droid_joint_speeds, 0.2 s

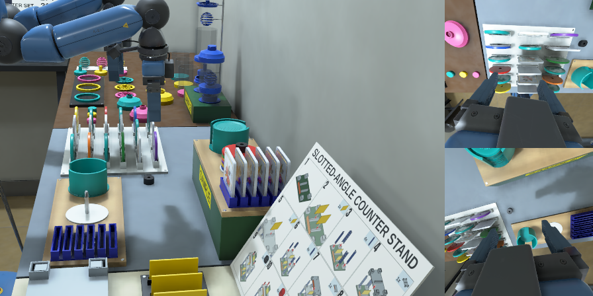R joints 5 22 88 5 -108 1, 568 -244 216, 4 7 -100, -8 -99 -7, 94. L joints -15 11 103 2 -111 7, 486 100 211, 3 -4 -100, -15 -99 4, 86. Torso joints 833. Base. Camera 463 -1539 630, 19 91 -37, 98 -19 5

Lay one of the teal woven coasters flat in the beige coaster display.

[0.10, -0.41, 0.45, 0.51, 0.24, 0.68, 0.00, -0.18, -0.39, 0.26, 0.25, 0.48, -0.88, 0.51, 0.000, 0.000, 0.000, 0.00]
